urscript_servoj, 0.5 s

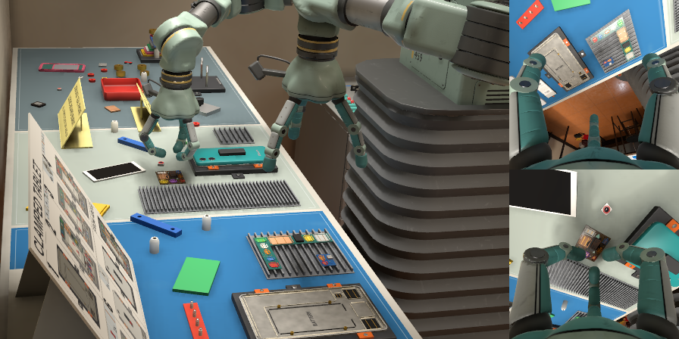R joints 86 29 -100 86 -121 92 29, 554 -158 44, 2 0 -100, -100 -1 -2, 27, tips 0 -22 133, 19 11 132, -18 11 133. L joints 113 55 -102 121 -110 109 -61, 409 262 221, 0 0 -100, 0 -100 0, 142, tips 0 82 147, 71 -41 147, -71 -41 147. Torso joints 365. Base. Camera 786 1410 696, -23 -89 -39, -97 22 6
servoj([1.5056, 0.5127, -1.7434, 1.4999, -2.1149, 1.6121, 0.5060]) # right
rq_move(206) # right
set_thumb([0.000, -0.022, 0.133]) # right
set_index([0.019, 0.011, 0.132]) # right
set_middle([-0.018, 0.011, 0.133]) # right
servoj([1.9722, 0.9617, -1.7777, 2.1090, -1.9253, 1.8994, -1.0581]) # left
rq_move(0) # left
set_thumb([0.000, 0.082, 0.147]) # left
set_index([0.071, -0.041, 0.147]) # left
set_middle([-0.071, -0.041, 0.147]) # left
set_torso([0.365])
set_base([0.000, 0.000, 0.0000])

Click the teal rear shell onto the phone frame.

servoj([1.4703, 0.5116, -1.7503, 1.4914, -2.1369, 1.5772, 0.5130]) # right
rq_move(205) # right
set_thumb([0.000, -0.023, 0.133]) # right
set_index([0.019, 0.011, 0.133]) # right
servoj([1.9717, 0.9612, -1.7779, 2.1080, -1.9253, 1.8992, -1.0586]) # left
